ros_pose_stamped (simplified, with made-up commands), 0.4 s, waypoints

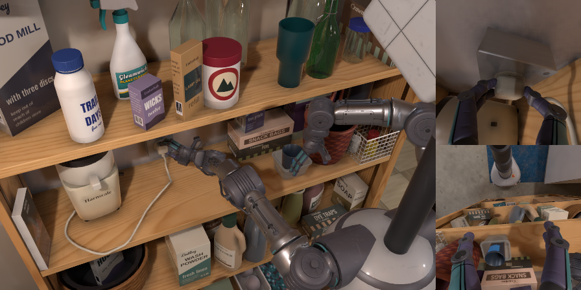R 275 19 184, 0 0 -100, 0 100 0, 83, tips 0 -50 96, 8 49 97, -8 49 97. L 590 322 92, 78 62 -10, 4 -20 -98, 30, tips 0 23 94, 8 -17 96, -8 -20 96. Camera -321 538 927, 69 -30 -67, -39 -92 0
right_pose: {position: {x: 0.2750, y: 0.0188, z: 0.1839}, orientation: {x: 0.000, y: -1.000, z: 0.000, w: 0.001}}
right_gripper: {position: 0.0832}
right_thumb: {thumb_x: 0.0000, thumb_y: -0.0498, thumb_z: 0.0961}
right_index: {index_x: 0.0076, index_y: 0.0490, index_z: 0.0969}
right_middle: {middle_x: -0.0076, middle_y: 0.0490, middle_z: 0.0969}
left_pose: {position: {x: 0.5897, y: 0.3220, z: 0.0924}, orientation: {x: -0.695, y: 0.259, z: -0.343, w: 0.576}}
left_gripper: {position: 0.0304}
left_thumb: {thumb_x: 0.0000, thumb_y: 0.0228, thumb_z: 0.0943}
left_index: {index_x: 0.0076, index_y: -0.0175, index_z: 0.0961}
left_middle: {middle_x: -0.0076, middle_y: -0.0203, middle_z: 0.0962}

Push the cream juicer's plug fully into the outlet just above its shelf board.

right_pose: {position: {x: 0.2746, y: 0.0186, z: 0.1841}, orientation: {x: 0.000, y: -1.000, z: 0.000, w: 0.000}}
left_pose: {position: {x: 0.5885, y: 0.3213, z: 0.0917}, orientation: {x: -0.697, y: 0.260, z: -0.342, w: 0.575}}
left_gripper: {position: 0.0180}
left_thumb: {thumb_x: 0.0000, thumb_y: 0.0238, thumb_z: 0.0944}
left_index: {index_x: 0.0076, index_y: -0.0177, index_z: 0.0972}
left_middle: {middle_x: -0.0076, middle_y: -0.0204, middle_z: 0.0973}
